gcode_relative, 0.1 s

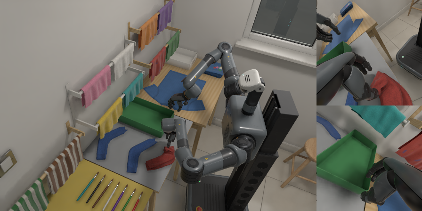R 421 -236 141, -1 0 -100, 89 -46 -1, 40, tips 17 19 124, 26 75 125, 6 75 125, -15 75 121. L 427 7 79, 6 22 -97, 22 95 22, 50, tips 16 -13 123, 27 -80 124, 6 -81 125, -16 -80 121. Base. Camera 465 1039 1346, 4 -73 -68, -99 -12 7

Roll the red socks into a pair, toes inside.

T1 G91 G1 X0.0 Y0.0 Z0.0 A0.0 B0.0 C0.0 S39.5
T2 G91 G1 X-1.2 Y0.1 Z-1.9 A1.6 B-0.1 C0.5 S50.8
T2 M100 (middle) 0.0 1.1 0.0
